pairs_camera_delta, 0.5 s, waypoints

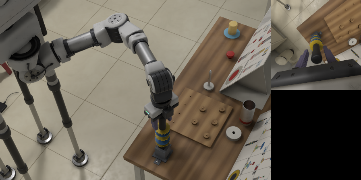R 92 111 1552, 6 61 79, 80 -51 33, 50. Camera 1528, -5 -61 -79

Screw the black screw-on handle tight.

position x=-13 y=-48 z=-56
